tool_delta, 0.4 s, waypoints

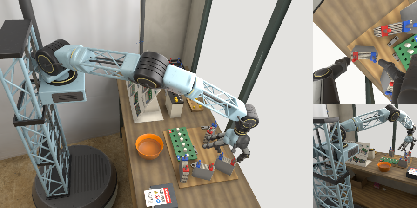R 450 1015 747, 0 100 1, -89 0 46, 81, tips 0 -54 176, 30 125 157, 0 50 178, -30 124 157. Base. Camera 1168, 5 68 73, 100 -8 0

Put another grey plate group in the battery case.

R500500512500500499501t500500500i500500500m500501500r500501500 B500500500
